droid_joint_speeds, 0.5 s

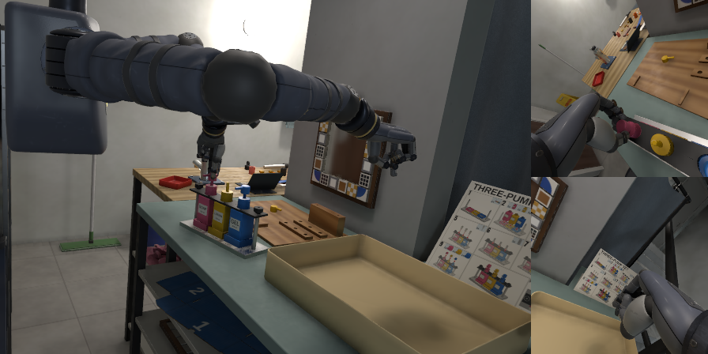R joints 90 62 -93 96 41 -41 59, 689 -331 297, 43 1 -90, 90 -1 43, 0, tips 21 44 80, 18 47 124, 6 44 75, -10 40 66, -22 39 60. L joints 105 16 -118 112 86 -98 164, 438 113 176, -3 -1 -100, -32 -95 2, 19, tips 16 -31 124, 25 -65 125, 6 -66 125, -10 -43 56, -22 -42 51. Torso joints 792. Base. Camera 38 -1027 456, 43 87 -22, 90 -42 12

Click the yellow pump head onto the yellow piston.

[0.00, 0.00, 0.00, 0.00, 0.00, 0.00, 0.00, 1.00, 0.000, 0.000, 0.000, 0.000, 0.000, 0.000, 0.000, 0.000, 0.000, 0.000, 0.000, 0.000, 0.000, 0.000, 0.000, 0.00, 0.00, 0.00, 0.00, 0.00, 0.00, 0.00, 0.59, 0.000, 0.023, 0.000, 0.000, -0.015, 0.000, 0.000, -0.015, 0.000, 0.000, 0.006, 0.016, 0.001, 0.005, 0.012, 0.000, 0.000, 0.000, 0.000]
